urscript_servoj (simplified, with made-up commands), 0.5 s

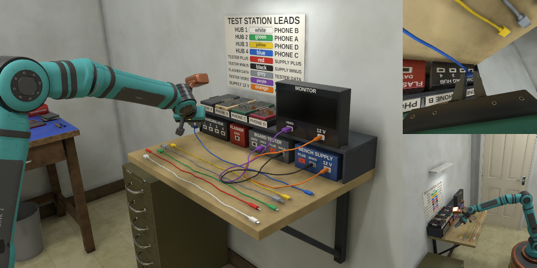R joints -10 17 95 46 30 -60, 926 240 89, 60 47 -65, -62 79 1, 15. Camera 67 -878 535, 59 74 -33, 77 -64 -7
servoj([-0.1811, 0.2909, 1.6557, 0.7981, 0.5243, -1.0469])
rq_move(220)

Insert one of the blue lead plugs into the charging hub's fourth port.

servoj([-0.2422, 0.2763, 1.6743, 0.0413, 0.3210, -0.0465])
rq_move(255)
